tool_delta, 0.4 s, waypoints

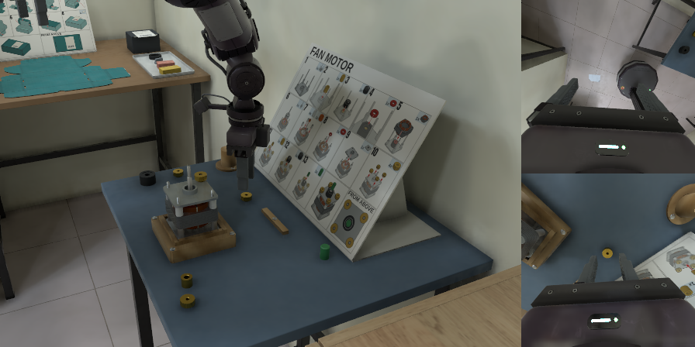R -28 495 946, 0 100 0, 20 0 98, 40. L -515 237 1242, 0 100 0, 66 0 -76, 110. Base. Camera 546, 0 46 89, 100 0 0

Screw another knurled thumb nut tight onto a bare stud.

R501498534500500500500 L500500500 B500500500
